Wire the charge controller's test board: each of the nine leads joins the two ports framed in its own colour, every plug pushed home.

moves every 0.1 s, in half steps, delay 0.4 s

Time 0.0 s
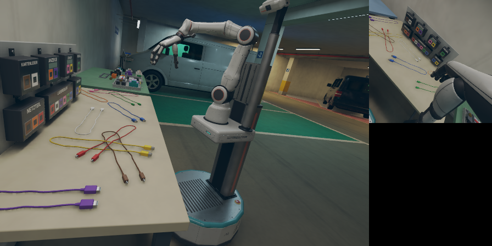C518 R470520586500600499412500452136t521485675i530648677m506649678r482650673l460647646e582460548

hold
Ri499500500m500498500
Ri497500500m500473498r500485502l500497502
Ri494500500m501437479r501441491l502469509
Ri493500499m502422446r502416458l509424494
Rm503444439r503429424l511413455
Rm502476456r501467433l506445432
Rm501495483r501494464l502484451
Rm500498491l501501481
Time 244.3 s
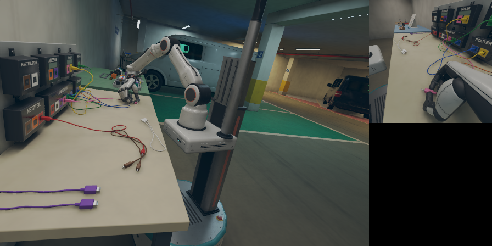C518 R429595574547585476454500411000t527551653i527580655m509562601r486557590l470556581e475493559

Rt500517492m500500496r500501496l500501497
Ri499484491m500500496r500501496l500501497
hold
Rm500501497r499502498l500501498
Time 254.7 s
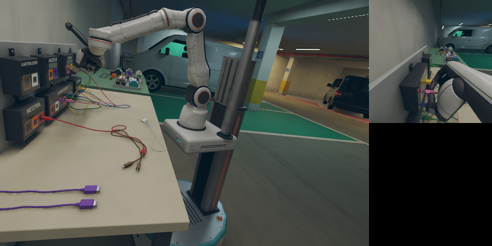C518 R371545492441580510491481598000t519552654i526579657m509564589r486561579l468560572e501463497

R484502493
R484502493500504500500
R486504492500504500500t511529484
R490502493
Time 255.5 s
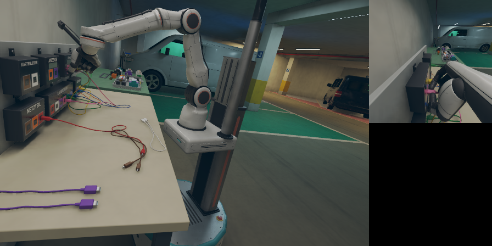C518 R368545491441580514498481598000t515554653i526580657m509564589r486561579l468560572e495465494

R501500501t510523488i504476485
R503498500t503508497i501491496
R504498498500500497500t499500500i500501500
R514494502497490494500t499499500
R524494509496480493500t500498500i500502500
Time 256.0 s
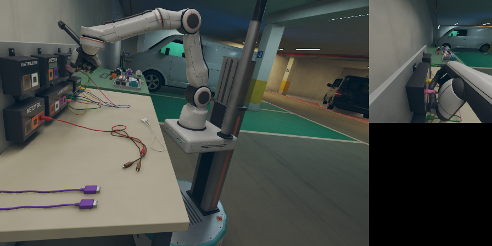C518 R368545491441580513497481598000t516554653i527580657m509564589r486561579l468560572e495465494

R532494513495478490500t500497499i500502499
R530496512495478490500t502494500i499506499m500499503r500499502l500499502
R519498506497486494500t505495500m500499508r500500505l500500504
Rt506497501i499503500m500499508r500499506l501498505
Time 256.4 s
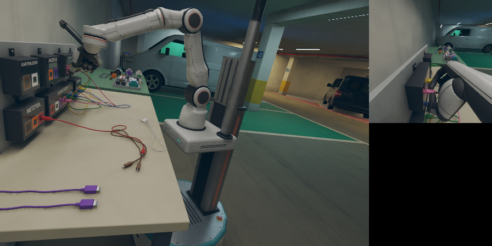C518 R370545491443582508489483598000t515552654i527582658m509564589r486561579l468560572e500463498

R500498500t505499501m500500509r501495507l502497508
Rt504499501m500499508r500497508l501498505
Rm500500503l500500504
Rt502500500m500500503r500500503l500500502
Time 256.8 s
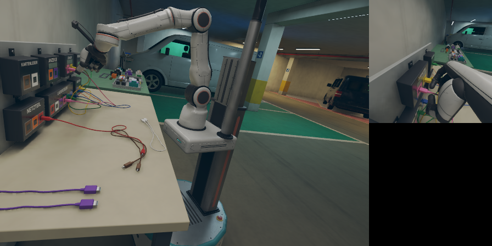C518 R374545492446584500478486597007t519547653i526587657m509563594r486561583l468559575e507461502

Rm500500503r500500503l501500502
Rm500500503
R501496501m500499502l501499501
R508484500l500499501
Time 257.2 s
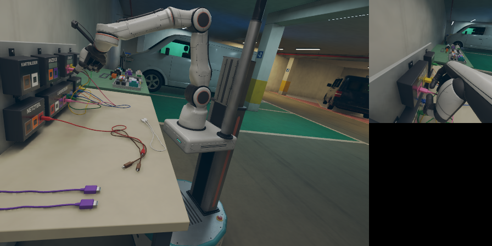C518 R374545492446584500479486597008t524546655i525587657m509563602r486558592l469557582e507461502

R516472498
R525466499
R538466497499498499500t500497500i499503499l501500501
R566474485499492499500t500492500i499508499
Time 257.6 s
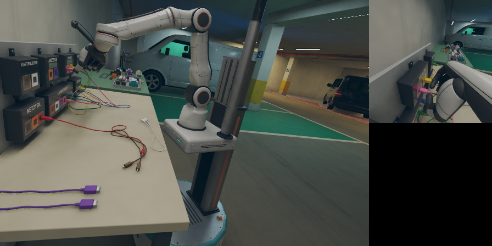C518 R375543492446584500479486597007t524546654i525587657m509562605r486557594l470556584e508461502

R590486469500484500500t499490500i498509499
R592498446501478499500i499507500
R583508424501476499500
R571516410501474496500
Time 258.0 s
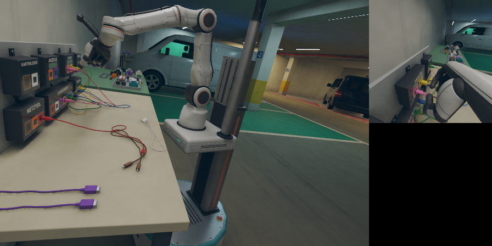C518 R381537490446584499477486596009t524545654i525589656m509562605r486557594l470556584e514459504

R563520403503470494500
R556520402503470494500
R553522399501470493500
R552524398503470494500
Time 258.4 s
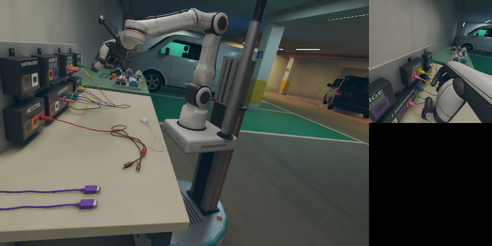C518 R402538474447585491460485590022t523536654i524597656m509562605r486557594l470556585e529459513

R551524397503466497500
R546526398503456500500
R546526398501444501500
R545526400500440503500
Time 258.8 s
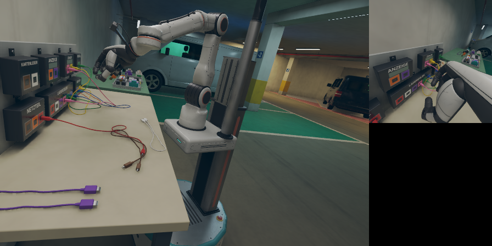C518 R415543451453586483441483579022t523536654i524597656m509562605r486557594l470556585e529459514

R542526400500438503500
R539528403499438501500
R537528403499438501500
R534528408499442499500
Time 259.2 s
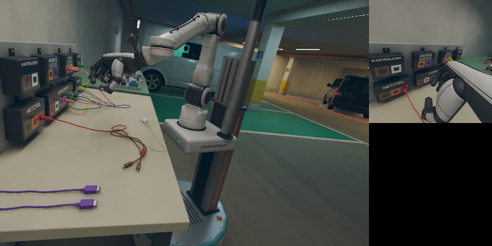C518 R425548428460586469417480551022t523536654i524597656m509562605r486557594l470556585e529459515

R531528411498444496500
R529526417497446494500
R527526421498448493500
R523526426500450492500
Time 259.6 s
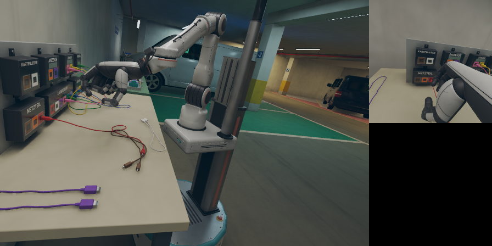C518 R434555406477587456403479510022t523536654i524597656m509562605r486557594l470556585e527458513

R520524426498450490500
R520524429498450487500
R518522429498448487500
R516522430500446489500
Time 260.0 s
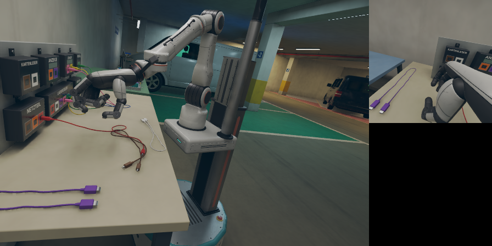C518 R441561388499587451405484472022t523536654i524597656m509562605r486557594l470556585e521459504

R516526433500446492500
R515530437500444492500
R512532443501444490500
R508536450503446491500
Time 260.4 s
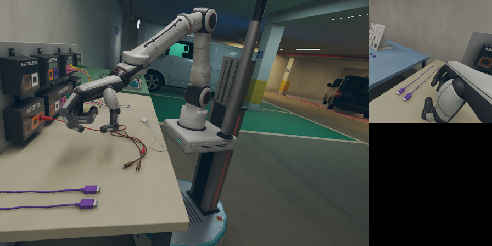C518 R446567374522587456419491441022t523536654i524597656m509562605r486557594l470556585e513461494

R507538460503450494500
R506532476501460496500
R502524489501472499500
R500514497500484500500
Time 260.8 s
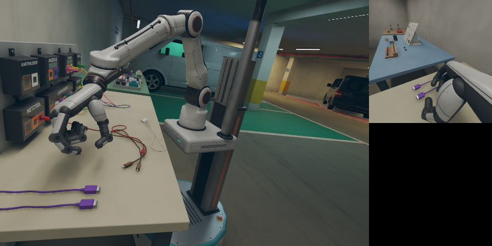C518 R450574360544586472451497413022t523536654i524597656m509562605r486557594l470556585e497470478

R500508500499494499500
R500502503499498499500
hold
hold
